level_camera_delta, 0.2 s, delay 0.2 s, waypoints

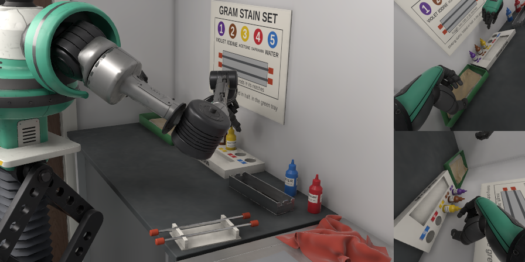R 114 442 1434, 50 82 27, -44 -2 90, 19, tips 15 24 124, 15 71 126, 6 44 74, -10 40 66, -21 39 60. L -210 406 1698, 24 97 0, -97 24 -1, 34, tips 15 -23 124, 21 -72 125, 4 -72 125, -13 -72 122, -27 -74 109. Base. Camera 1422, 0 31 95, 100 -1 0

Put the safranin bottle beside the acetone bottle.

R520501457499497498499t500500500i500500500m500500500r500500500l500500500 L500500501500498499501t500500500i500500500m500500500r500500500l500500500 B500500500
